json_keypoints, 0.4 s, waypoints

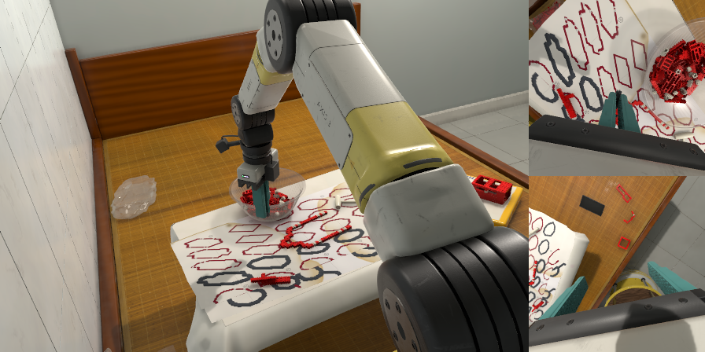R 655 23 616, 0 0 -100, 0 -100 0, 110. L 551 606 365, 3 3 -100, 100 -4 3, 7. Camera -236 168 976, 76 41 -50, 43 -90 -9
{"right": {"points": [655.5, 23.6, 735.7, 655.4, 88.4, 615.6, 655.5, -41.6, 615.8]}, "left": {"points": [547.1, 603.1, 485.4, 564.5, 605.8, 365.9, 537.8, 607.0, 365.1]}}

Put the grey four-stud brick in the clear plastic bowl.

{"right": {"points": [655.3, 23.5, 735.7, 655.3, 88.4, 615.6, 655.4, -41.6, 615.8]}, "left": {"points": [624.4, 630.5, 491.3, 647.9, 642.3, 373.8, 627.9, 640.8, 371.4]}}
